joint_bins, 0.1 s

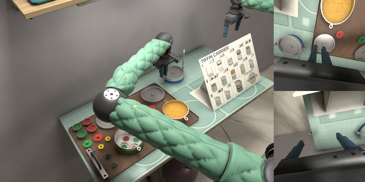R joints 112 69 -99 100 -81 100 -149, 732 -520 240, 0 0 -100, 1 100 0, 110. L joints 105 28 -99 98 -78 86 -115, 776 9 172, 1 0 -100, 7 100 0, 16. Torso joints 539. Base. Camera 65 690 946, 61 -42 -67, -62 -78 -8

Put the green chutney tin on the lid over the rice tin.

128 128 128 128 128 128 128 255 129 137 127 137 127 128 128 36 128 128 128 128
